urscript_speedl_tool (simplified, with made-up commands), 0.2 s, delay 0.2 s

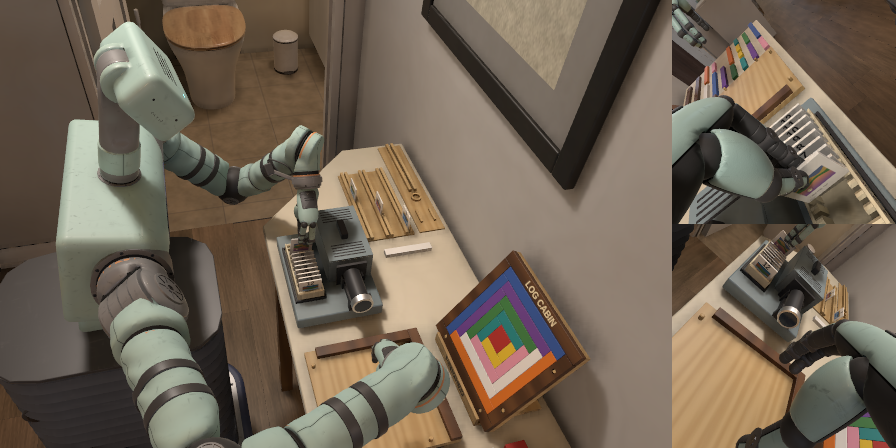R 115 841 478, 0 100 0, -9 0 100, 68, tips 13 -1 104, 18 80 105, 4 79 105. L -33 892 847, -9 99 -5, -30 2 95, 0, tips 13 -32 105, 17 -43 106, 4 -44 106. Base. Camera 1013, 3 71 71, 100 -5 0

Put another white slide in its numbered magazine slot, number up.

right: speedl(in_tool([0.000, 0.000, 0.000, 0.00, 0.00, 0.00]), a=5)
right: rq_move(38)
right: set_thumb([0.000, 0.000, 0.000])
right: set_index([0.000, 0.000, 0.000])
right: set_middle([0.000, 0.000, 0.000])
left: speedl(in_tool([-0.006, 0.000, 0.020, 0.00, 0.00, 0.00]), a=5)
left: rq_move(254)
left: set_thumb([0.000, 0.000, 0.000])
left: set_index([0.000, 0.000, 0.000])
left: set_middle([0.000, 0.000, 0.000])
set_base([0.000, 0.000, 0.00])
